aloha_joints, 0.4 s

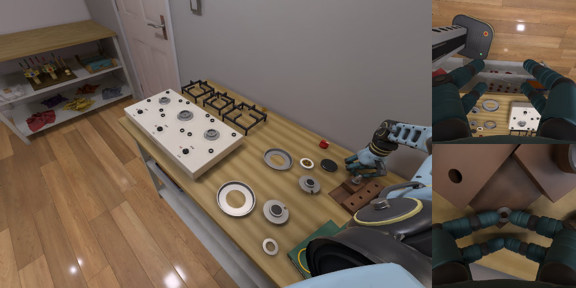R joints 27 88 -72 46 -56 57 81, 239 -733 -3, 0 0 -100, 69 73 0, 10, tips 19 -13 109, 19 13 109, -19 6 108, -19 -7 108. L joints 116 70 -75 129 -56 113 87, 303 240 370, 0 0 -100, 94 33 0, 49, tips 19 33 131, 19 -33 131, -19 -33 131, -19 33 131. Torso joints 736. Base. Head -29 46. Camera 123 -40 613, 61 -33 -72, -48 -88 0
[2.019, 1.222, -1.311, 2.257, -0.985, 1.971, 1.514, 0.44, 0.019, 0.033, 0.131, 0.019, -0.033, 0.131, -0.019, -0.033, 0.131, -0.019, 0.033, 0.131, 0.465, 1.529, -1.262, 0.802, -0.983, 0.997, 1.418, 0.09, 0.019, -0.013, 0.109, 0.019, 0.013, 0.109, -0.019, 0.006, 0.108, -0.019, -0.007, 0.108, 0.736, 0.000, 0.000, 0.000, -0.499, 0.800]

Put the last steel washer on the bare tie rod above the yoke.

[2.019, 1.223, -1.311, 2.257, -0.984, 1.971, 1.513, 0.45, 0.019, 0.033, 0.131, 0.019, -0.033, 0.131, -0.019, -0.033, 0.131, -0.019, 0.033, 0.131, 0.474, 1.594, -1.251, 0.889, -1.004, 1.005, 1.461, 0.00, 0.019, -0.009, 0.107, 0.019, 0.008, 0.106, -0.019, 0.004, 0.106, -0.019, -0.004, 0.107, 0.736, 0.000, 0.000, 0.000, -0.497, 0.800]
